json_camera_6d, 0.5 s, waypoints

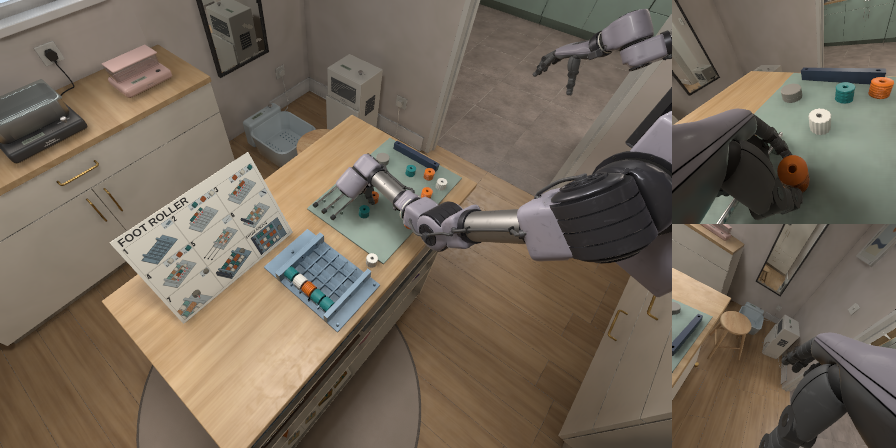R 658 -431 1092, 0 58 81, -50 -70 50, 96, tips 15 -12 123, 26 105 124, 5 106 125, -16 106 122, -40 102 103. L 121 -96 1244, 37 55 75, 10 78 -62, 19, tips 15 -23 125, 23 -70 126, 5 -43 74, -11 -40 66, -27 -38 59. Base. Camera 1837, 0 -58 -81
{"right": {"position": [0.658, -0.431, 1.092], "rotation": [-0.863, 0.410, -0.294, -0.504, -0.702, 0.502], "gripper": 0.096, "thumb": [0.015, -0.012, 0.123], "index": [0.026, 0.105, 0.124], "middle": [0.005, 0.106, 0.125], "ring": [-0.016, 0.106, 0.122], "little": [-0.040, 0.102, 0.103]}, "left": {"position": [0.121, -0.096, 1.244], "rotation": [0.922, -0.305, -0.238, 0.099, 0.781, -0.617], "gripper": 0.019, "thumb": [0.015, -0.023, 0.125], "index": [0.023, -0.070, 0.126], "middle": [0.005, -0.043, 0.074], "ring": [-0.011, -0.040, 0.066], "little": [-0.027, -0.038, 0.059]}, "base": [0.000, 0.000, 0.000]}

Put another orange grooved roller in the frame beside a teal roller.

{"right": {"position": [0.658, -0.430, 1.092], "rotation": [-0.863, 0.410, -0.294, -0.505, -0.702, 0.502], "gripper": 0.096, "thumb": [0.015, -0.012, 0.123], "index": [0.026, 0.105, 0.124], "middle": [0.005, 0.106, 0.125], "ring": [-0.016, 0.106, 0.122], "little": [-0.040, 0.102, 0.103]}, "left": {"position": [0.121, -0.095, 1.244], "rotation": [0.924, -0.300, -0.238, 0.092, 0.777, -0.622], "gripper": 0.003, "thumb": [0.016, -0.036, 0.122], "index": [0.021, -0.057, 0.123], "middle": [0.005, -0.044, 0.069], "ring": [-0.011, -0.040, 0.061], "little": [-0.027, -0.038, 0.056]}, "base": [0.000, 0.000, 0.000]}
